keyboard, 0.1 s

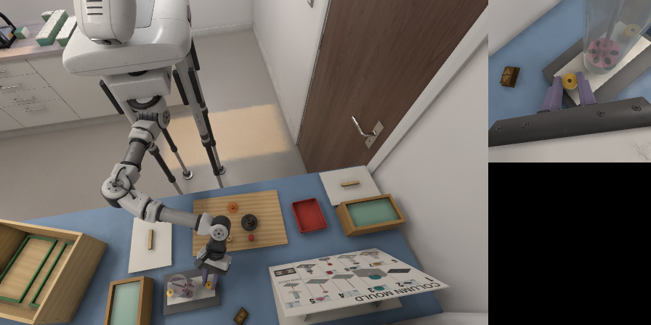R -173 887 75, -24 70 -67, -94 0 34, 25. Base. Camera 932, -5 83 55, 100 5 0

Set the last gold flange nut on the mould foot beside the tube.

> f1 x25
